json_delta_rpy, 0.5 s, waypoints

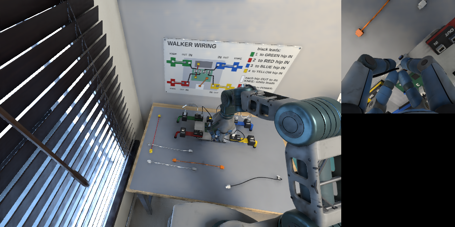R 515 27 122, 0 -1 -100, 100 5 0, 11, tips 0 -19 157, 20 0 161, 0 11 156, -9 0 158. Base. Camera 17 178 807, 65 13 -75, 19 -98 0

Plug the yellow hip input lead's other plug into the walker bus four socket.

{"arm": {"position": {"x": 7.8, "y": -9.7, "z": -12.3}, "rotation": {"roll": 0.5, "pitch": 0.1, "yaw": -0.5}, "grip": 0.04, "thumb": {"thumb_x": 0.0, "thumb_y": 0.4, "thumb_z": -0.2}, "index": {"index_x": -4.3, "index_y": 0.0, "index_z": -1.8}, "middle": {"middle_x": 0.0, "middle_y": -2.9, "middle_z": -1.6}, "ring": {"ring_x": 6.4, "ring_y": 0.0, "ring_z": -3.5}}}
